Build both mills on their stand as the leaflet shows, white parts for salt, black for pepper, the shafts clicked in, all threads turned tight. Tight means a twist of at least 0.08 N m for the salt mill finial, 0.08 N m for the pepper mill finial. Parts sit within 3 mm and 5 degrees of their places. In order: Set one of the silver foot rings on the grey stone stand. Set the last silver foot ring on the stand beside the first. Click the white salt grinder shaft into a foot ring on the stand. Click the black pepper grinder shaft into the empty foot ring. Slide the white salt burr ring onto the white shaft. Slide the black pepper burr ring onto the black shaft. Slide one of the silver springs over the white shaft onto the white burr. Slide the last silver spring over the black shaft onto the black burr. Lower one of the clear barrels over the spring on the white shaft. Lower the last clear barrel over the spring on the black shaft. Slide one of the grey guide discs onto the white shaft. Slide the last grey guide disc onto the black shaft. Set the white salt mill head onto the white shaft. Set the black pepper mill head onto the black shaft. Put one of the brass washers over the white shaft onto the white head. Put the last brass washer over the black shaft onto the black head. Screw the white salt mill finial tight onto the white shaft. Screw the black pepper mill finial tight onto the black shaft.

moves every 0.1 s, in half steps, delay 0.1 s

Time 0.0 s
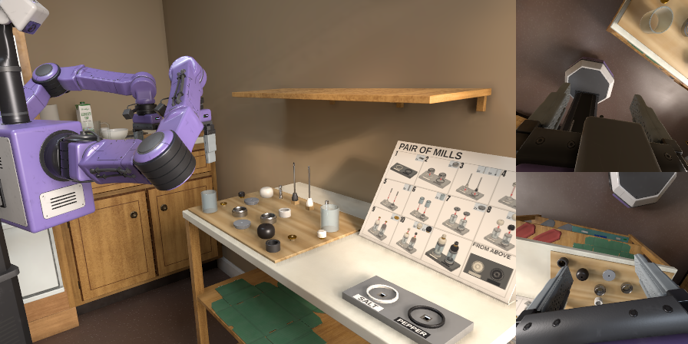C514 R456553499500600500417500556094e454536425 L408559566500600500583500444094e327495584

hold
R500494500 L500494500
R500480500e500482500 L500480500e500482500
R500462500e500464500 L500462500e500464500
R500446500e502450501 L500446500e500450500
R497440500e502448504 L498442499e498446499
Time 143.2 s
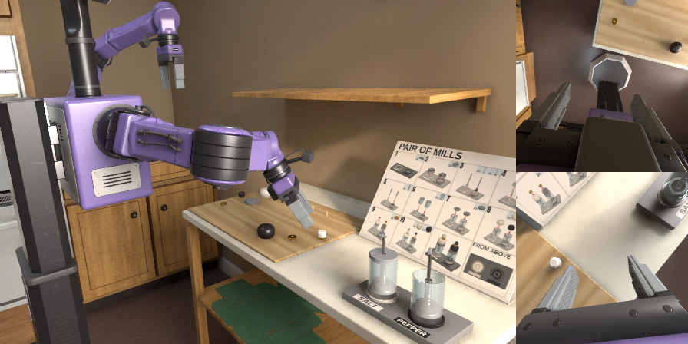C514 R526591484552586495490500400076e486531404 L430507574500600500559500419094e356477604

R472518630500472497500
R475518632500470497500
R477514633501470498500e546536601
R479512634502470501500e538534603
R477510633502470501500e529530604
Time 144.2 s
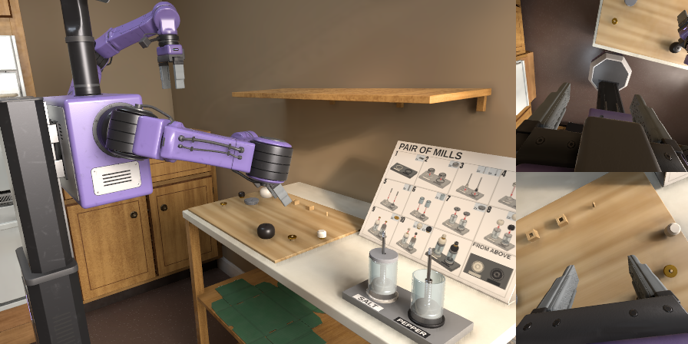C514 R514596545550585517533500405076e503544454 L430507574500600500559500419094e356476604

R459500628502482501500e484512613
R456502625502486501500e476506613
R451504622502488501500e466508613
R447504620502492501500e458506612
R444506617500494503500e447506610
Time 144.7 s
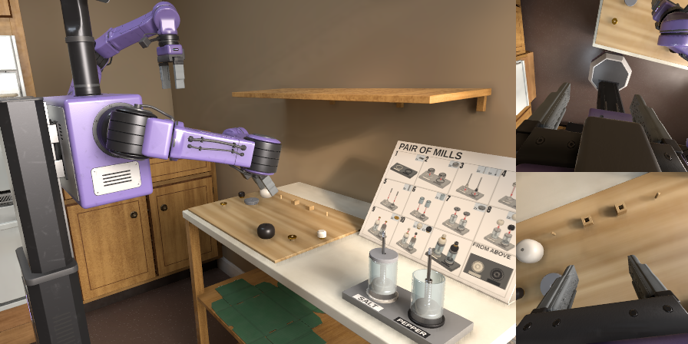C514 R503597574547586522543500410076e497546480 L430507574500600500559500419094e356476604

R443512609e440506602
R448518595e438504591
R460524567e449506565
R476524542502500501500
R490518517
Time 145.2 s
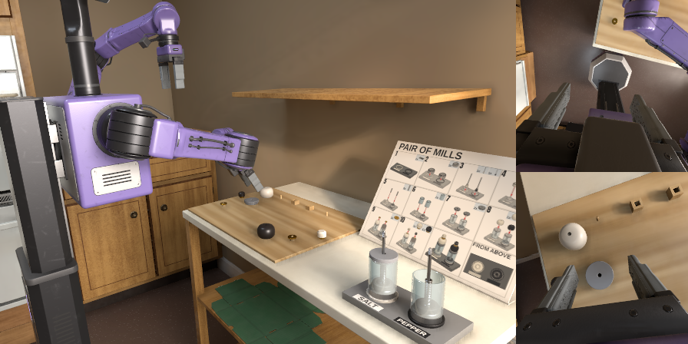C514 R492601593545586522544500410076e484547499 L430507574500600500559500419094e356476604

hold
hold
hold
hold
R500512500
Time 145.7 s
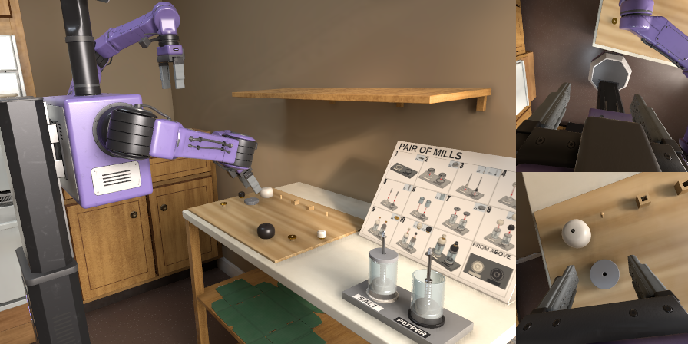C514 R492602594545587522544500410076e483548500 L430507574500600500559500419094e356476605

R500526500
R500540500
R500546500e489522502
R500542500
R500530500
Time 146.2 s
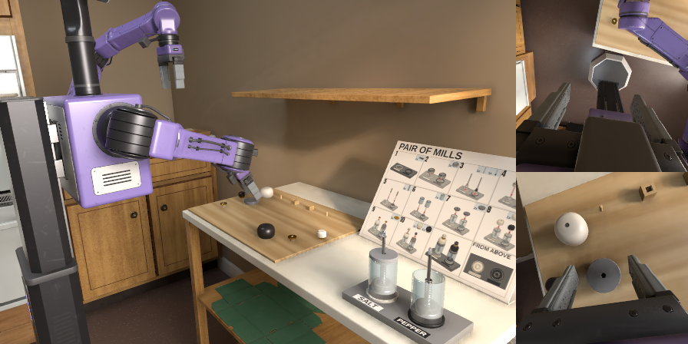C514 R492611594545587522544500410076e481551500 L430507574500600500559500419094e356476605

R498516499
hold
hold
hold
R500500500500500500466
hold
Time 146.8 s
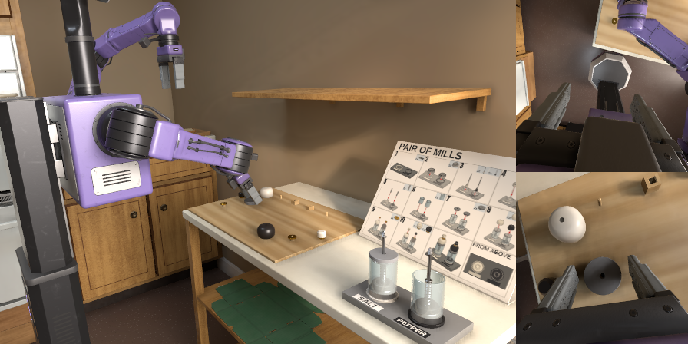C514 R492613594545587522544500410076e481552500 L430507574500600500559500419094e356476605

hold
hold
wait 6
R500480500
R502458494
R511436471499504502500e532480476
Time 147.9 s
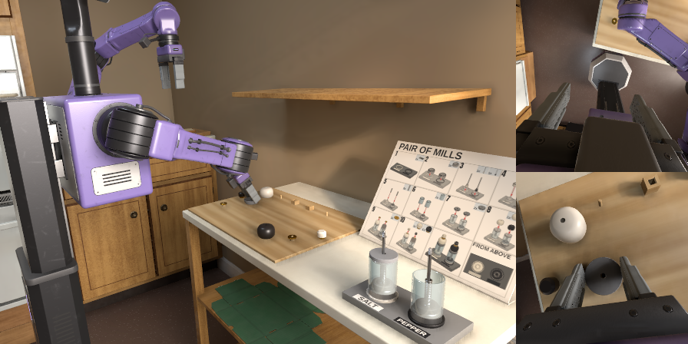C514 R492609594545586522544500410053e482550500 L430507574500600500559500419094e356476605

R520430443498510503500e545484453
R534434417497514505500e556482434
R543446398497518505500e560480418
R548458387495520507500e557482413
R549466383495522507500e551480406
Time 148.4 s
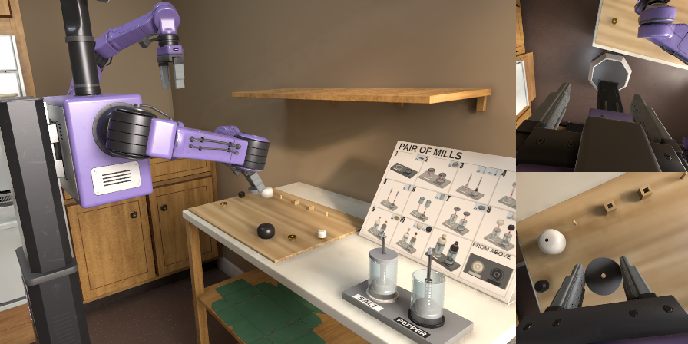C514 R499596575544588517534501406053e495546484 L430507574500600500559500419094e356476605

R550470381495522507500e544482403
R551474379497524508500e536482401
R553478380497526508500e529482400
R555480380497526508500e521480400
R555480380497526505500e514480400
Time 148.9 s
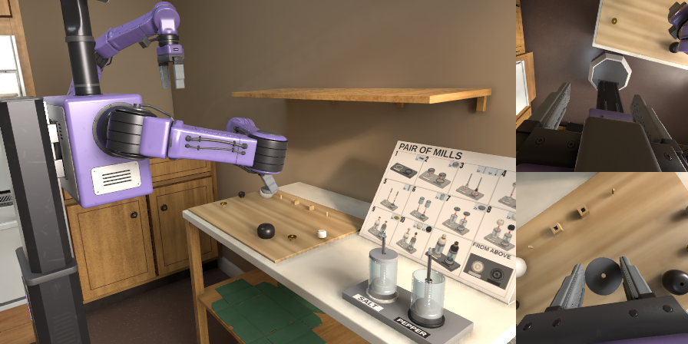C514 R510590548541591508517501401053e503542461 L430507574500600500559500419094e356476605

R555480380497526505500e508476398
R554480382497526505500e502476401
R556480383499528504500e494478401
R557480384498526503500e488480403
R559478382499524502500e481478406
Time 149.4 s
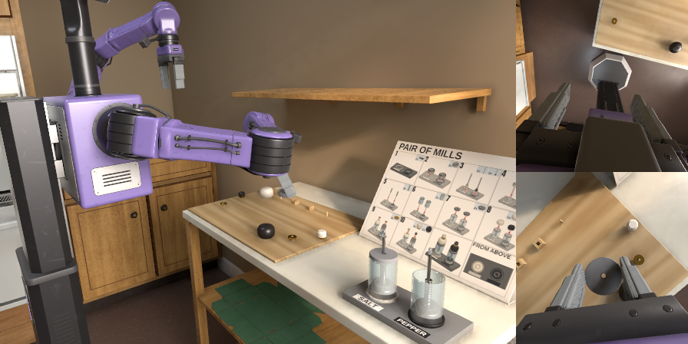C514 R523585521539592499496501400053e503537438 L430507574500600500559500419094e356476605

R559478382497522500500e475480407
R559476382498520499500e469482409
R559472385498516499500
R558472387500512497500
R558470387500508497500
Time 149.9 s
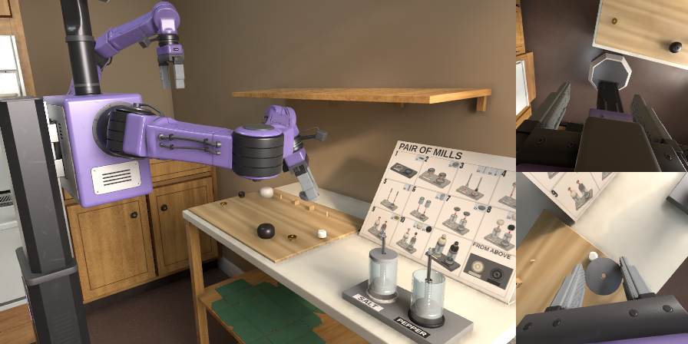C514 R537579495539592493482500402053e495532417 L430507574500600500559500419094e356476605

R555470387498506496500
R555470387499502494500
R554470386499500494500
R554470386499496494500
R551472386499494494500
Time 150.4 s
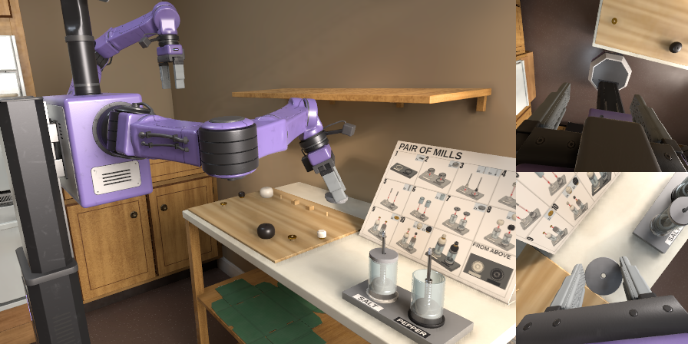C514 R549572468542590492481501402053e483526401 L430507574500600500559500419094e356476605

R551474386497492493500
R549474385497490493500
R547478384499488494500
R549480383499488494500
R549484383499486494500
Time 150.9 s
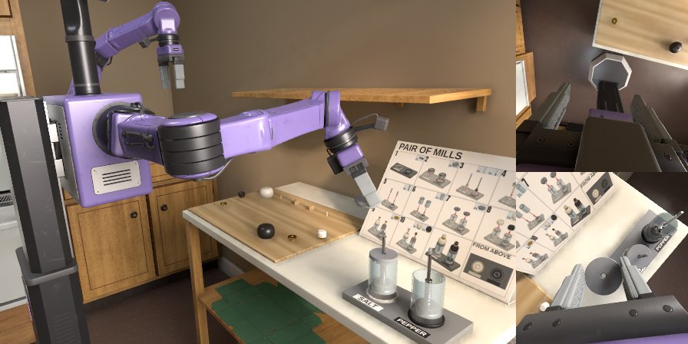C514 R561567442546588495489500401053e471523391 L430507574500600500559500419094e356476605

R547488384499486494500e464488482
R546494383501484496500e470492484
R545500385501484496500
R541512394501484496500
R533526408498486496500
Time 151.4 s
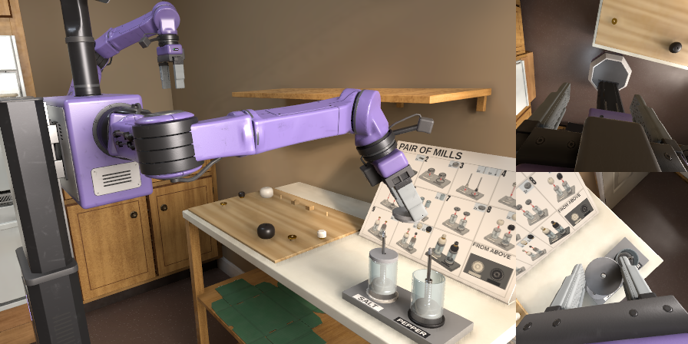C514 R571567415549587501502501400053e465523388 L430507574500600500559500419094e356476604

R522534437
R513532465498496499500
R504522488
hold
R499502502
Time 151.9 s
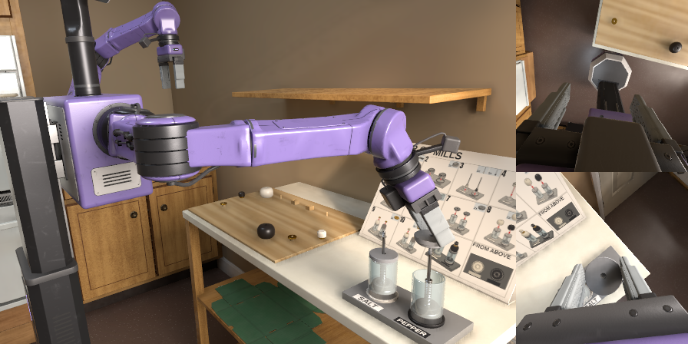C514 R575572406550587503506500400053e465523388 L430507574500600500559500419094e356476604

hold
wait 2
R502506501
R503512500
R503518500
R501520498
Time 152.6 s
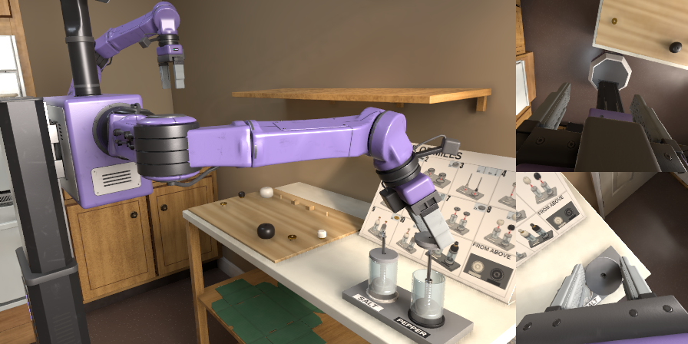C514 R575574406550587503506500400053e465524388 L430507574500600500559500419094e356476604

R500514500
R498508499500498500500
hold
R500500500
hold
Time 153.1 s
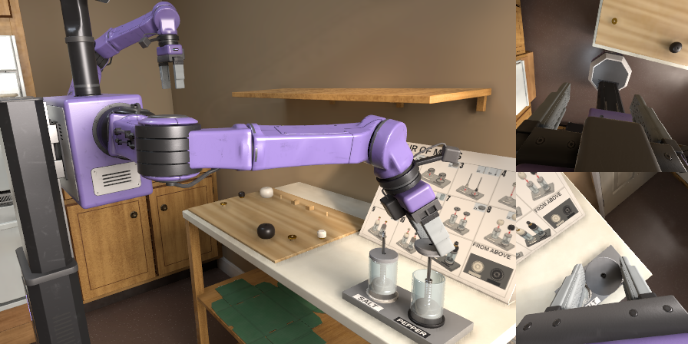C514 R575576406550587503507500400053e465524388 L430507574500600500559500419094e356476604

hold
hold
hold
R502498501
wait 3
R500516500
R500534500
R502556501
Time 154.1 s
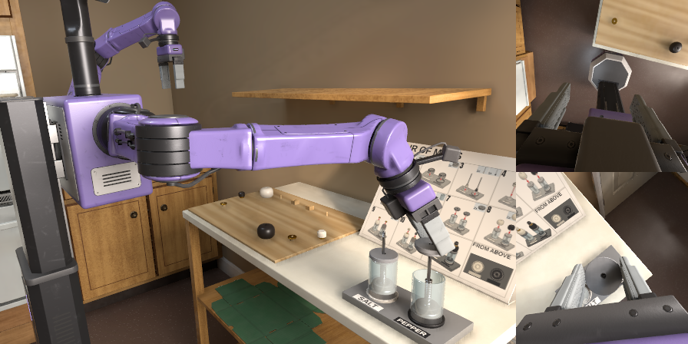C514 R575578406550587503506500400053e466524388 L430507574500600500559500419094e356476604

R502566501
R502560501
R502544501
R503522500
R503510500
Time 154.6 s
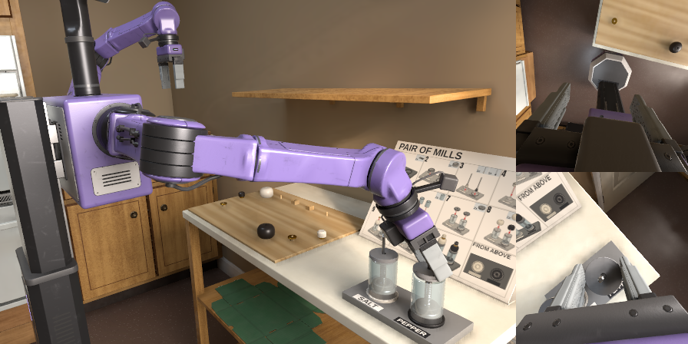C514 R575590407550587503507500400053e467525389 L430507574500600500559500419094e356476604

hold
hold
hold
R502500501501500498515
hold
hold
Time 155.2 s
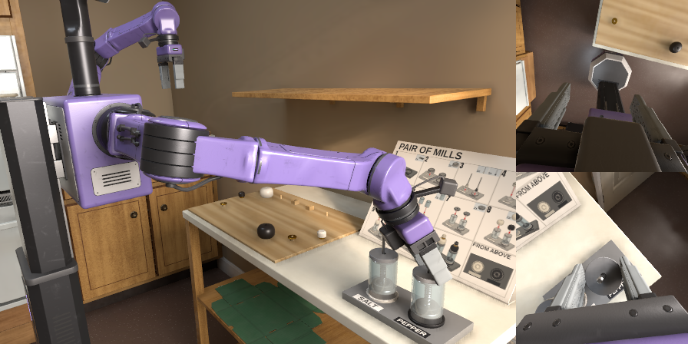C514 R575590407550586504507500400068e467525389 L430507574500600500559500419094e356476604

hold
hold
hold
hold
R500480500500502500506
R497456505
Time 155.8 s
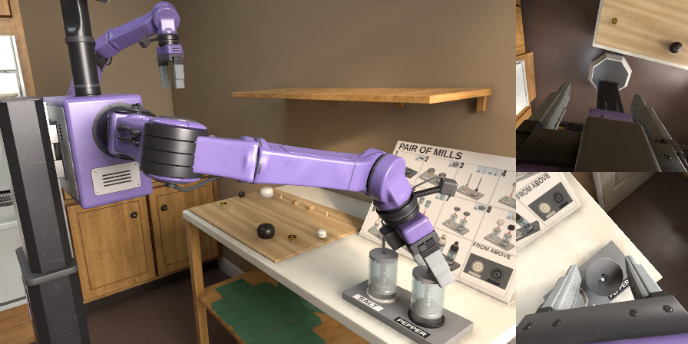C514 R575590407550586504507500400068e467525389 L430507574500600500559500419094e356476604

R486428520500500497500
R472416536500496497500
R455418561500494493500
R444432580501494491500e460480484
R436452597501492488500e455480483
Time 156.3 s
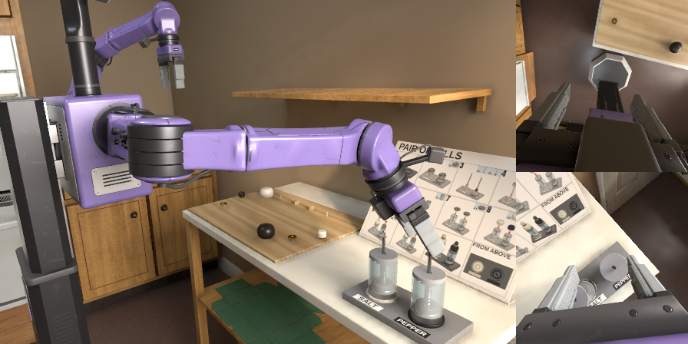C514 R569574414553585504508500400074e460522385 L430507574500600500559500419094e356476604

R433470605501490488500e466488489
R433488612502488487500e474498492
R434498615502486487500e480498493
R437508617503484485500
R440514617505482486500
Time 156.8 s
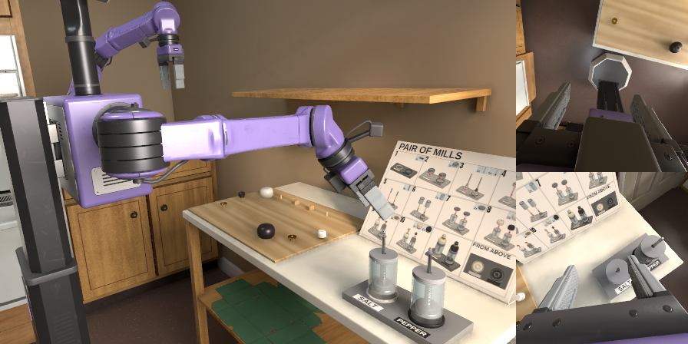C514 R554569439561578510516499401074e454521383 L430507574500600500559500419094e356476604

R445520620505480486500
R449524621505480486500
R454530621505478486500
R458532622505478486500
R462536623505476489500
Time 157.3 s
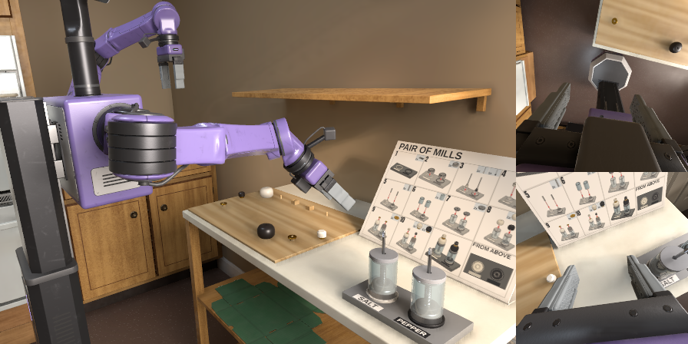C514 R543574467568570522532500405074e461523386 L430507574500600500559500419094e356476604

R464538624505476489500
R468538625505474489500
R470538626505474489500
R474538626506472492500
R477536626505472493500
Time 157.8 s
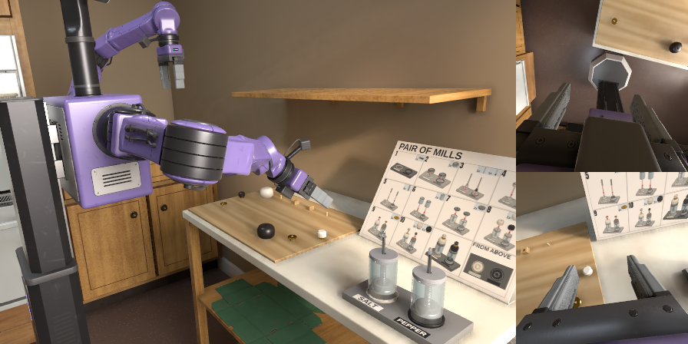C514 R535583495567563538549500413074e479529397 L430507574500600500559500419094e356476604

R482536627503474495500
R481532628502476497500
R481530628503476500500e562536593
R481526628500476500500e554536594
R481524628499478502500e547532599
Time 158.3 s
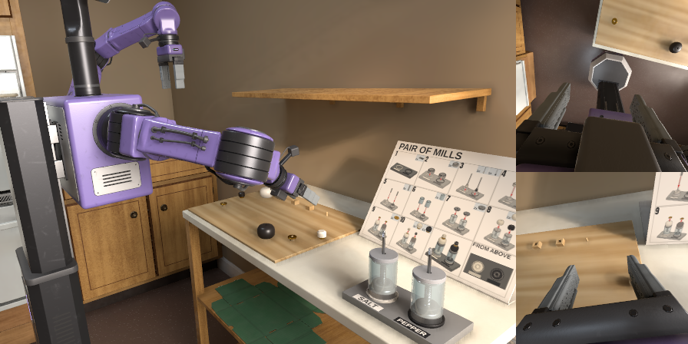C514 R530590525560560553566500425074e495536418 L430507574500600500559500419094e356476604

R479520630499480502500e542528608
R478516629499482502500e534522612
R476514628498484503500e525520613
R472510627495484504500e519512616
R470508626494486505500e510510617
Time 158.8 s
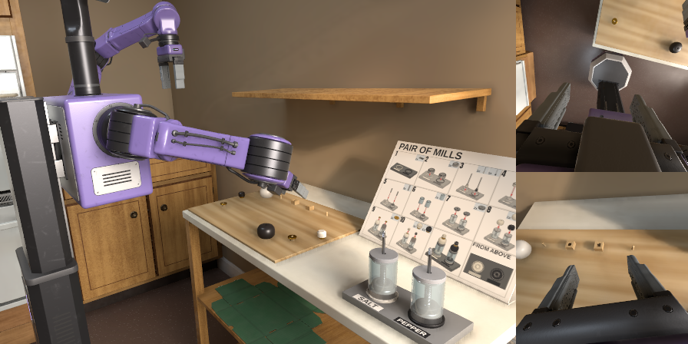C514 R525595555550562560576500436074e503541443 L430507574500600500559500419094e356476604

R468504625494488505500e501506623
R467504623494492505500e492502622
R462504623493492507500e482502622
R460504623491494506500e471500624
R456504621491494506500e460500626
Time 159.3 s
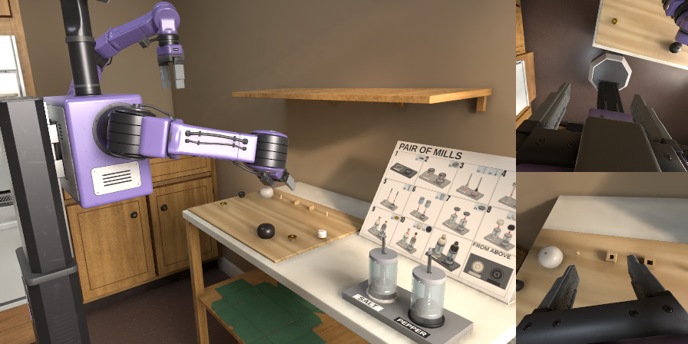C514 R517597584542568560582500442074e501542472 L430507574500600500559500419094e356476604

R456506618491496506500e448500622
R456510608491498506500e438504615
R459514596494500505500e433506602
R469520569495500504500e443510575
R481522541498502503500
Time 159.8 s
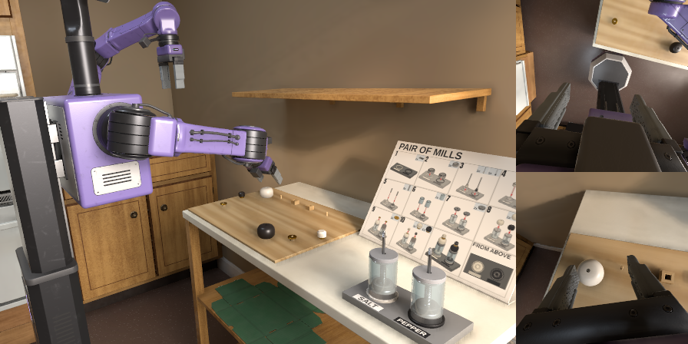C514 R506600611538574556583500444074e487543497 L430507574500600500559500419094e356476605

R493518517
hold
hold
hold
hold
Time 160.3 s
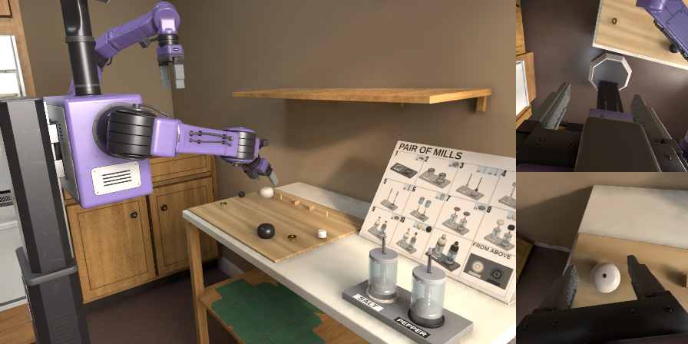C514 R505602613538574556583500444074e484544500 L430507574500600500559500419094e356476604

R502512501
R503526500
R503540500
R500546500
R500542500
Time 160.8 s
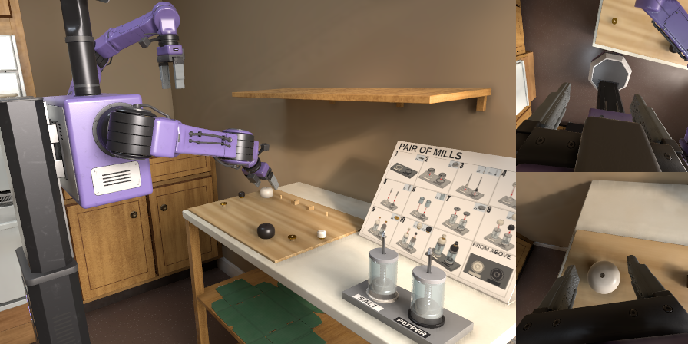C514 R506608613538574555583500444074e482546501 L430507574500600500559500419094e356476605

R500530500
R501516498
R501508498
hold
hold
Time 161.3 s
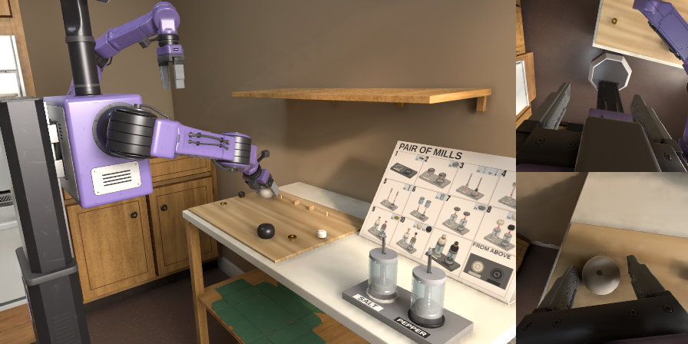C514 R506612613538574556583500444074e481548502 L430507574500600500559500419094e356476605

hold
R498498499500500500466
hold
R500498500
hold
hold
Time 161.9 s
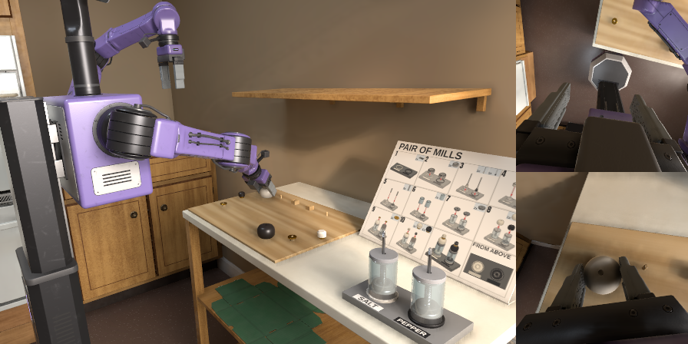C514 R506612613538574556583500444051e481548502 L430507574500600500559500419094e356476605

hold
R500480500e506500492
R500460493
R506440467499504502500
R511432439496508502500
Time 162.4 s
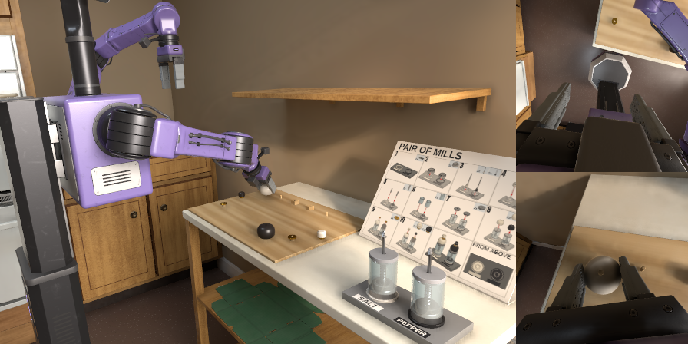C514 R506606611538574555582500443051e484546499 L430507574500600500559500419094e356476605

R517434409496514502500e568468421
R521446390495518504500e564474413
R524456380495520504500e558474404
R523464377494522505500e548474404
R523470374492522504500e540476406
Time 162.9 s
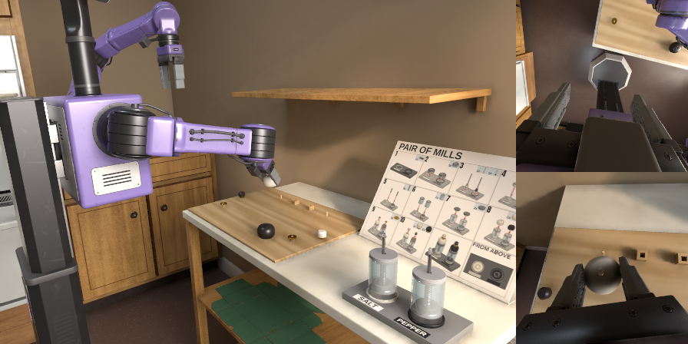C514 R510594587543576548574501433051e499539479 L430507574500600500559500419094e356476605

R524474372494524505500e531480407
R527476372495526504500e524482407
R527478372495528504500e518480405
R527480372495528504500e512478403
R528480370495528504500e505480403
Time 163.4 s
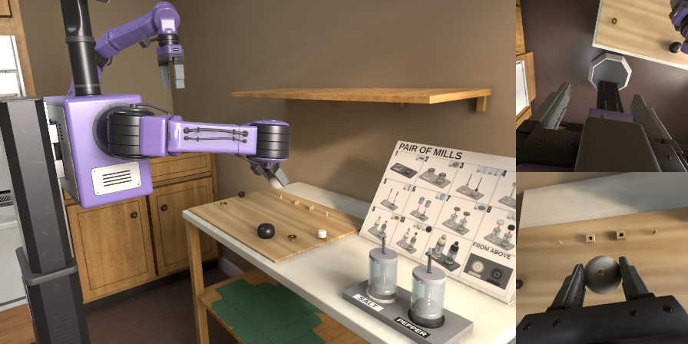C514 R516587555549579535557501418051e504534456 L430507574500600500559500419094e356476604

R529482371495528504500e499480401
R531480373497530505500e492484401
R534480372498530503500
R534478372498528503500
R536478373497526500500
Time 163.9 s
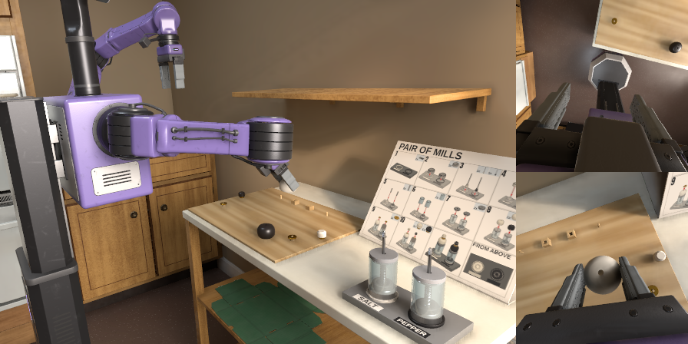C514 R523583529554581524540501408051e502530433 L430507574500600500559500419094e356476605

R539476376497524500500
R542474378498520499500
R544472379500516497500
R544470379500514497500
R545470380500510497500
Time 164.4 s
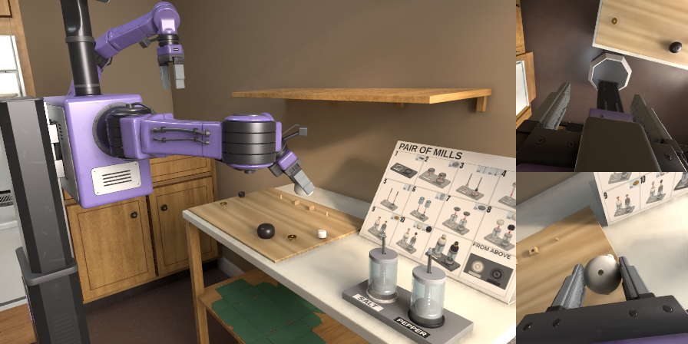C514 R533576498558580515525500403051e491527409 L430507574500600500559500419094e356476605

R546470383501508496500
R546472383501504496500
R546472383501502496500
R546474383501500496500e415498437
R546476383501498496500e415496447
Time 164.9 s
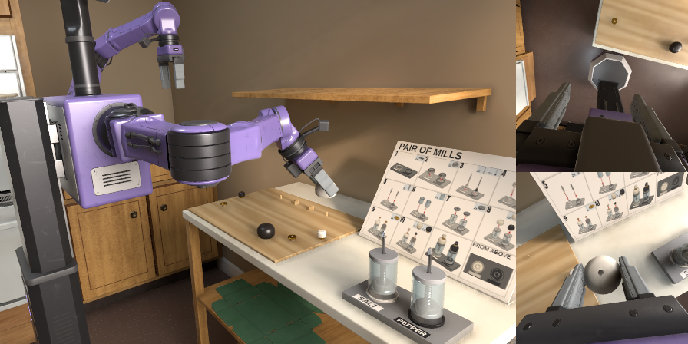C514 R543570474560578515523501403051e472527391 L430507574500600500559500419094e356476605

R546476383500496493500e421498456
R546480383502496494500e425502464
R546484383502494494500
R544490382501494496500
R543498383501492496500
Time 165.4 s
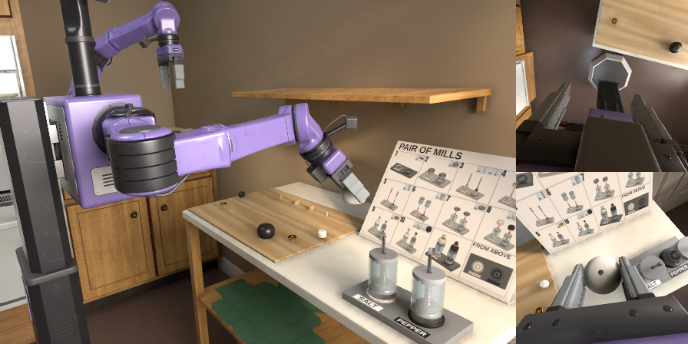C514 R553566447563576518527500404051e455527383 L430507574500600500559500419094e356476604

R539510393501492496500
R533520408501492496500
R522528437
R513532465
R505522486
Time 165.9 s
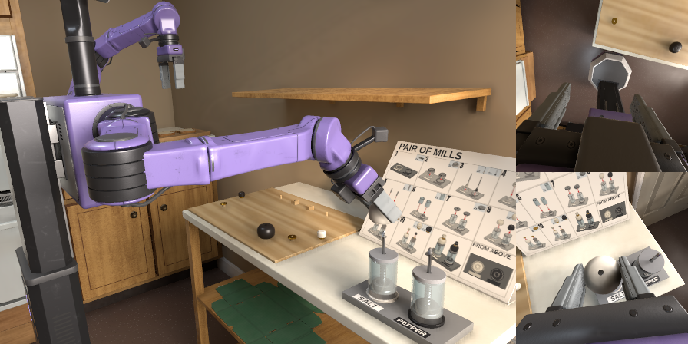C514 R560571428564574522532500405051e449529382 L430507574500600500559500419094e356476605

hold
hold
hold
R499506502
R500512503
R500520503
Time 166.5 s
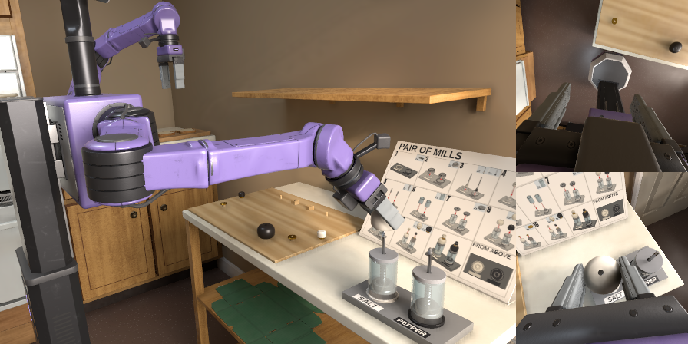C514 R560573428564574521532500405051e449529382 L430507574500600500559500419094e356476604

R499520502
hold
R498506499
hold
R500500500
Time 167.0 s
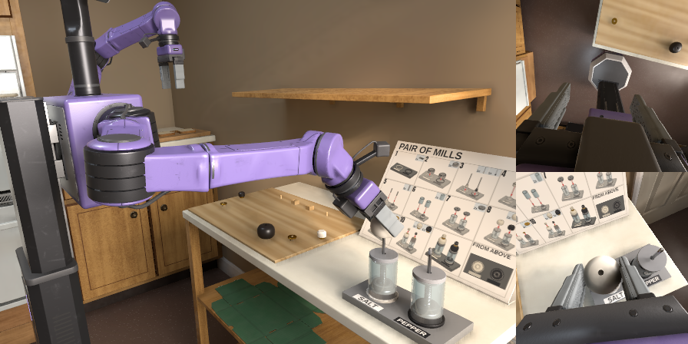C514 R560576428564574521532500405051e449529382 L430507574500600500559500419094e356476604

hold
R500502500
R500512500
R499526502
R499538502
R498546499
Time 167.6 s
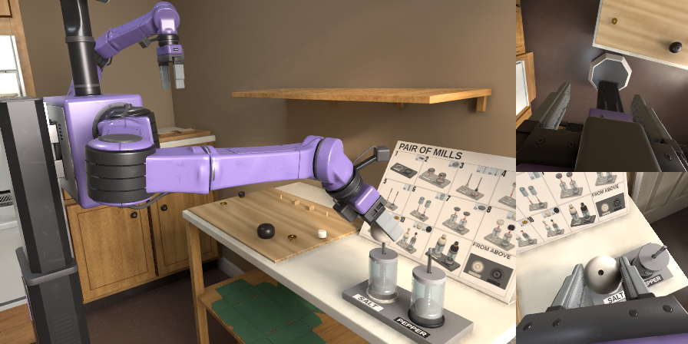C514 R560580428564574521532500405051e450530382 L430507574500600500559500419094e356476604

R498542499
R498532499
hold
hold
R499500502
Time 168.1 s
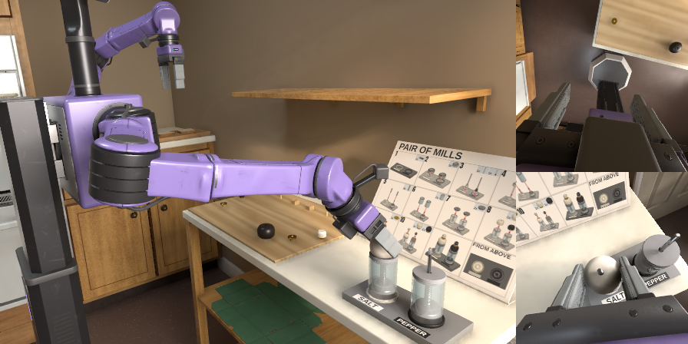C514 R560586428564574521532500405051e450530382 L430507574500600500559500419094e356476604

hold
hold
R500500500500498500515
hold
hold
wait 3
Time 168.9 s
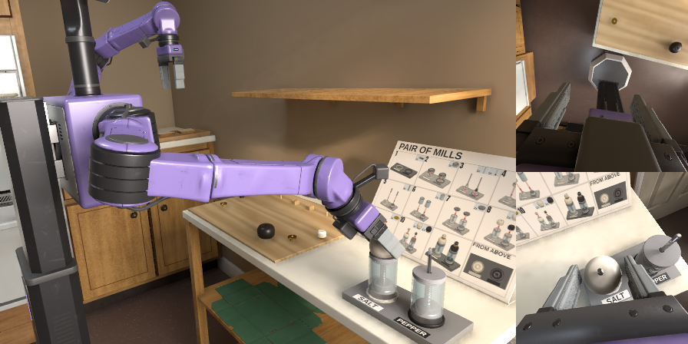C514 R560587428564574522532500405066e450530382 L430507574500600500559500419094e356476604

R498480499500502500508
R494462498500504500500
R473454496499514504500
R450462494499524509500
R432474503496534512500
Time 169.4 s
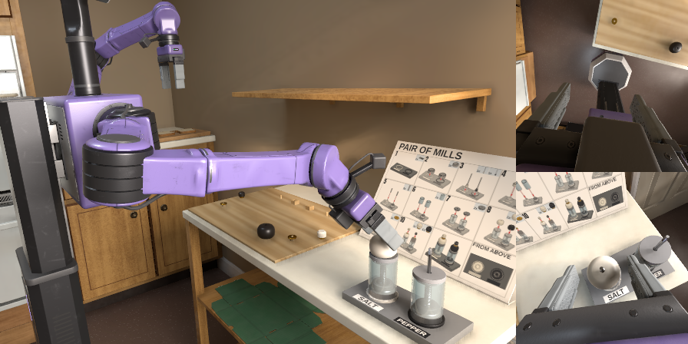C514 R554579427563576515522501403074e446529381 L430507574500600500559500419094e356476604

R421484518496538517500
R418494543496538519500
R419498566499534522500
R427504590499528522500
R435506603499522522500
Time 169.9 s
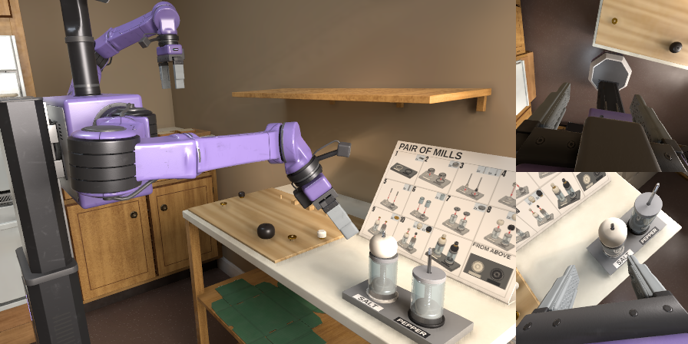C514 R538578438554584499498501400074e447525381 L430507574500600500559500419094e356476604

R445510613500516517500
R453512616501510516500
R457514619501508513500
R460516619500506510500
R462518620500506507500
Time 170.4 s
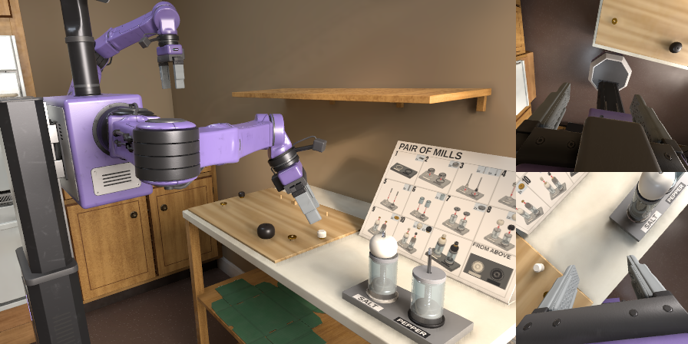C514 R526581467543590494488500401074e470525390 L430507574500600500559500419094e356476604

R463520618501506506500
R461524617500506503500
R459526613500506500500
R456530611500508497500
R454534607501510496500e572522617
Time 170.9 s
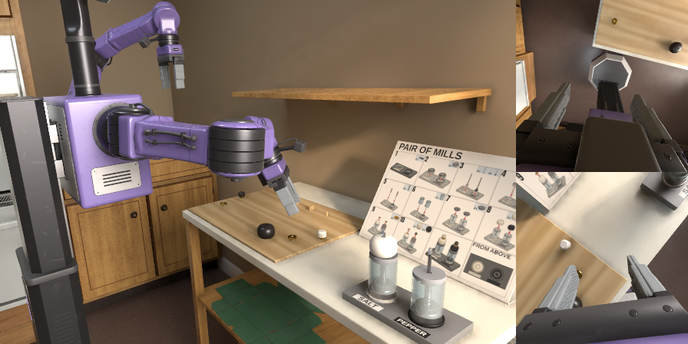C514 R518586491542590492483499402074e492529412 L430507574500600500559500419094e356476604

R449542604500514493500e562528624
R445548596500516493500e548532629
R445554581499516492500
R451556563499516492500
R464550541500512493500
